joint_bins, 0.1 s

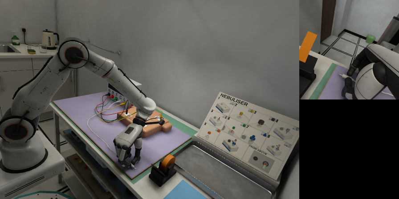R joints 27 27 104 -62 103 141, 371 -335 815, -11 -30 -95, -99 5 10, 0, tips 25 50 154, 26 76 156, 9 62 93, -14 58 83, -31 59 75. Torso joints 400. Base. Camera -98 -721 1424, 74 55 -39, 64 -75 16

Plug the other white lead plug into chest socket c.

130 125 126 130 132 124 1 128 128 128 128 128 128 128 128 128 128 128 128 128 128 128 128 128 128 128
